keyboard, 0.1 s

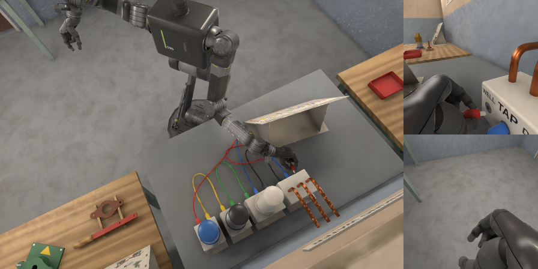R -659 880 875, 16 82 -55, -95 27 14, 16, tips 15 25 124, 15 69 126, 7 44 74, -10 40 66, -22 39 60. L 367 1204 359, 43 74 -51, -90 31 -32, 2, tips 11 -36 124, 17 -61 126, 6 -45 62, -10 -43 56, -22 -41 51. Base. Camera 2089, -6 91 41, 100 6 0

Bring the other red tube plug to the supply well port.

L> x2
